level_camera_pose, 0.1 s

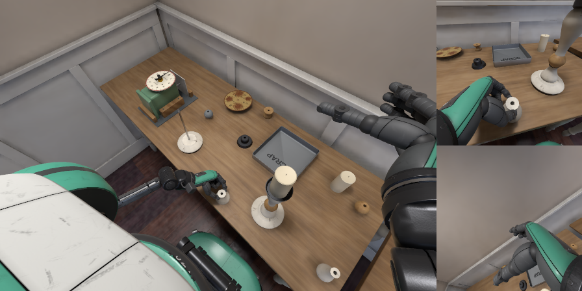R 184 217 201, -32 24 92, 95 10 30, 96, tips 15 -12 123, 21 106 124, 4 106 125, -13 107 122, -28 104 102. L -50 742 253, 44 82 -38, -65 -1 -76, 10, tips 14 -29 124, 17 -64 125, 6 -44 67, -10 -40 60, -21 -39 54. Base. Camera 794, -7 84 53, 100 8 0
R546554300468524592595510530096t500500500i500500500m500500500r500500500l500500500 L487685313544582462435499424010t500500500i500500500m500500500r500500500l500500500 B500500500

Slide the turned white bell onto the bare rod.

L487679314544582463436500424000t504477492i502520492m500500498r500499498l500499499
